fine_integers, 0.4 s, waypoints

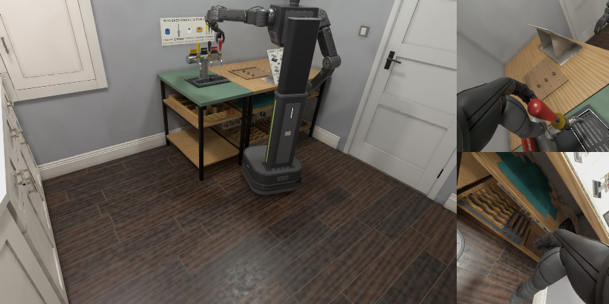R 164 -299 660, -7 -18 -98, 99 13 -10, 81, tips 13 -10 103, 18 89 104, 3 90 105, -10 90 102, -24 88 86. L 577 343 1082, -1 2 -100, -38 93 2, 36, tips 13 -15 104, 20 -64 106, 6 -64 105, -8 -34 55, -18 -33 49. Base. Camera -1683 953 1515, 80 -26 -55, -28 -96 5
16385,-29918,65966,20037,23146,-2896,8060,1265,-1045,10327,1770,8905,10425,335,8966,10526,-1050,8997,10215,-2363,8790,8573,57667,34257,108206,6057,-30767,-281,3648,1265,-1468,10437,2013,-6388,10554,551,-6362,10494,-817,-3405,5471,-1773,-3319,4947,0,0,0

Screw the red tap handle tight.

16335,-29872,65998,20037,23146,-2882,8060,1252,-1034,10329,1776,8898,10428,330,8961,10529,-1056,8989,10218,-2367,8783,8577,57457,34303,108319,18943,-24960,-78,3668,1272,-1450,10438,2012,-6375,10554,552,-6369,10491,-819,-3409,5496,-1744,-3329,4957,-8,1,2
